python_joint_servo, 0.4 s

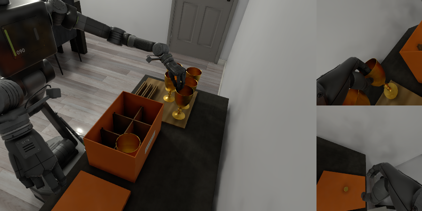R joints 96 57 -85 87 -116 76 -129, 580 -370 334, 0 0 -100, 94 -33 0, 52, tips 15 14 124, 24 80 125, 6 80 125, -10 40 66, -22 39 60. L joints 50 44 -40 67 80 -37 -26, 668 321 201, 39 -18 -90, -82 37 -43, 0, tips 14 -42 124, 23 -54 125, 6 -54 126, -10 -43 56, -20 -38 54. Torso joints 376. Base. Camera 887 -503 826, -27 69 -67, 90 43 9
right.servo_j([1.673, 0.987, -1.488, 1.520, -2.024, 1.319, -2.245])
right.gripper.move(0.052)
right.move_thumb(0.015, 0.014, 0.124)
right.move_index(0.024, 0.080, 0.125)
right.move_middle(0.006, 0.080, 0.125)
right.move_ring(-0.010, 0.040, 0.066)
right.move_little(-0.022, 0.039, 0.060)
left.servo_j([0.879, 0.763, -0.691, 1.171, 1.401, -0.641, -0.461])
left.gripper.move(0.000)
left.move_thumb(0.014, -0.042, 0.124)
left.move_index(0.023, -0.054, 0.125)
left.move_middle(0.006, -0.054, 0.126)
left.move_ring(-0.010, -0.043, 0.056)
left.move_little(-0.020, -0.038, 0.054)
torso.move(0.376)
base.move(0.000, 0.000, 0.000)

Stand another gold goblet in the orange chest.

right.servo_j([1.675, 0.987, -1.487, 1.520, -2.023, 1.320, -2.246])
right.move_index(0.024, 0.079, 0.125)
right.move_ring(-0.010, 0.041, 0.066)
right.move_little(-0.021, 0.039, 0.060)
left.servo_j([1.033, 0.816, -0.707, 1.281, 1.327, -0.794, -0.267])
left.move_thumb(0.020, -0.080, 0.102)
left.move_index(0.019, -0.036, 0.116)
left.move_middle(0.004, -0.032, 0.112)
left.move_ring(-0.010, -0.042, 0.056)
torso.move(0.375)
